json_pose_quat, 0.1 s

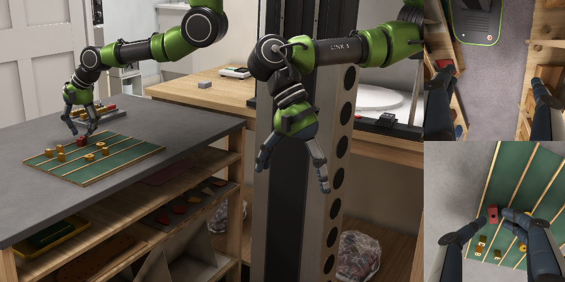R 238 -555 54, 0 0 -100, -54 84 0, 25, tips 0 -22 145, 12 21 147, -12 21 147. L 224 189 139, 0 0 -100, 0 100 0, 126, tips 0 75 145, 12 -74 147, -12 -74 147. Base. Camera 955 642 533, -69 -63 -36, -68 74 0
{"right": {"position": [0.238, -0.555, 0.054], "rotation": [0.001, -0.280, 0.960, 0.000], "gripper": 0.025, "thumb": [0.000, -0.022, 0.145], "index": [0.012, 0.021, 0.147], "middle": [-0.012, 0.021, 0.147]}, "left": {"position": [0.224, 0.189, 0.139], "rotation": [0.000, 0.002, 1.000, -0.001], "gripper": 0.126, "thumb": [0.000, 0.075, 0.145], "index": [0.012, -0.074, 0.147], "middle": [-0.012, -0.074, 0.147]}, "base": [0.000, 0.000, 0.000]}

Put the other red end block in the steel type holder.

{"right": {"position": [0.238, -0.556, 0.052], "thumb": [0.000, -0.021, 0.145], "middle": [-0.012, 0.020, 0.147]}}
